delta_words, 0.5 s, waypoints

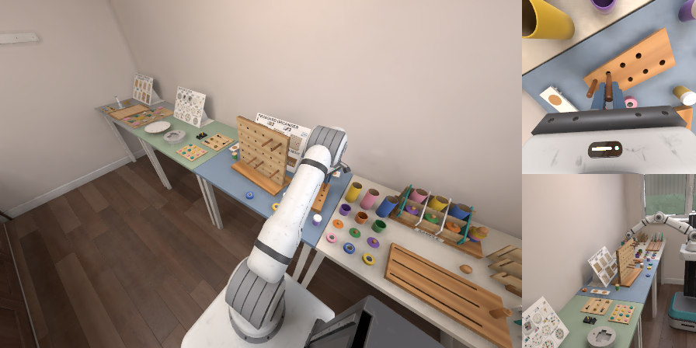R 364 676 686, 4 100 1, -84 3 -55, 11. Base. Head -51 42. Camera 790, 0 67 74, 100 0 0

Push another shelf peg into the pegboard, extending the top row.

R left 116 up 89 near 27 tipaway 9 ccw 3 tipright 25 close 11 B500500500
